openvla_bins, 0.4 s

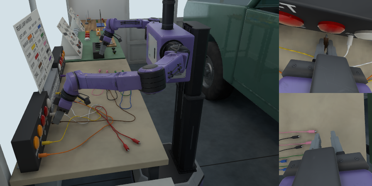R -269 -289 1655, -42 84 35, -18 -45 87, 30. L -365 118 1029, -49 81 32, -19 -45 87, 12. Base. Camera 626, 0 -89 -46

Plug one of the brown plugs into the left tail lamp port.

128 128 128 128 128 128 82 112 129 125 128 128 128 0 128 128 128
